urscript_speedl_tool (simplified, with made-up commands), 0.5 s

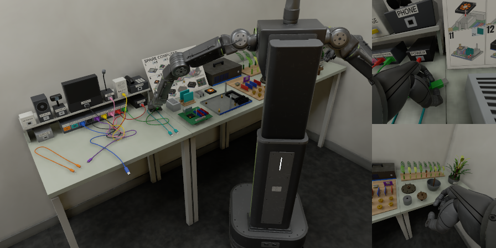R 774 673 1673, -49 87 10, 20 0 98, 8, tips 15 25 91, 15 55 92, 5 36 62, -8 34 56, -18 33 50. L -223 935 1638, 23 89 41, 88 0 -48, 9, tips 15 -24 91, 15 -55 91, 5 -36 62, -8 -34 56, -18 -33 50. Base. Camera 935, -3 54 84, 100 5 0

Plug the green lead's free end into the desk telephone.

right: speedl(in_tool([0.000, 0.000, 0.000, 0.00, 0.00, 0.00]), a=5)
right: rq_move(229)
right: set_thumb([0.000, 0.000, 0.000])
right: set_index([0.000, 0.000, 0.000])
right: set_middle([0.000, 0.000, 0.000])
right: set_ring([0.000, 0.000, 0.000])
right: set_little([0.000, 0.000, 0.000])
left: speedl(in_tool([0.025, 0.000, -0.055, 0.02, 0.00, -0.04]), a=5)
left: rq_move(245)
left: set_thumb([0.000, -0.008, -0.004])
left: set_index([0.002, 0.015, -0.004])
left: set_middle([0.000, 0.000, 0.000])
left: set_ring([0.000, 0.000, 0.000])
left: set_little([0.000, 0.000, 0.000])
set_base([0.000, 0.000, 0.000])
